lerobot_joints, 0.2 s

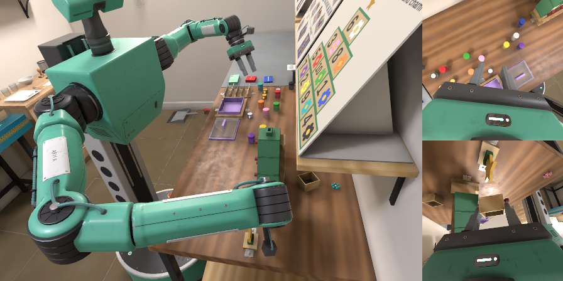R joints 85 42 -92 77 -52 90 -100, 603 -211 138, -44 49 -75, -74 -67 0, 53. L joints 108 103 -95 135 93 -71 5, 415 412 238, 45 -24 -86, -48 -88 0, 40. Torso joints 607. Base. Camera 781 -629 697, -41 69 -59, 90 41 -14
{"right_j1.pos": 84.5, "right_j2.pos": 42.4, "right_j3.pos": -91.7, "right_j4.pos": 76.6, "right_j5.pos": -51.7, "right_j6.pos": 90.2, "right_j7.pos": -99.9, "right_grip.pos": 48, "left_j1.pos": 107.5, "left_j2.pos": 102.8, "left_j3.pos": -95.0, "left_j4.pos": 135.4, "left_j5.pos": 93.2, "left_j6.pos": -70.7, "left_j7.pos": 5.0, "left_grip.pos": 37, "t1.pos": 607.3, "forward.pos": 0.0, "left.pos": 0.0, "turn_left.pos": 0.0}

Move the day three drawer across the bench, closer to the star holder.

{"right_j1.pos": 84.5, "right_j2.pos": 44.2, "right_j3.pos": -92.8, "right_j4.pos": 87.2, "right_j5.pos": -51.9, "right_j6.pos": 87.1, "right_j7.pos": -97.0, "right_grip.pos": 39, "left_j1.pos": 107.6, "left_j2.pos": 102.7, "left_j3.pos": -94.9, "left_j4.pos": 135.4, "left_j5.pos": 93.3, "left_j6.pos": -70.9, "left_j7.pos": 5.0, "left_grip.pos": 37, "t1.pos": 605.7, "forward.pos": 0.1, "left.pos": 0.0, "turn_left.pos": 0.0}
